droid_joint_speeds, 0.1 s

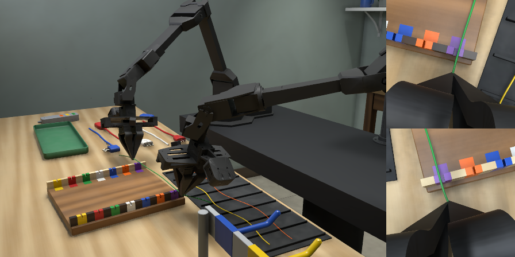R joints 20 27 96 23 46 93, 499 -252 45, 12 34 -93, 99 2 13, 0. L joints 44 50 54 9 59 131, 488 18 46, 13 -31 -94, -99 -3 -13, 0. Camera 852 727 420, -46 -84 -28, -87 49 -1

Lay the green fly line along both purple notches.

[0.00, 0.03, 0.01, 0.02, -0.04, -0.02, 1.00, 0.00, 0.03, 0.01, 0.00, -0.02, 0.00, 1.00]
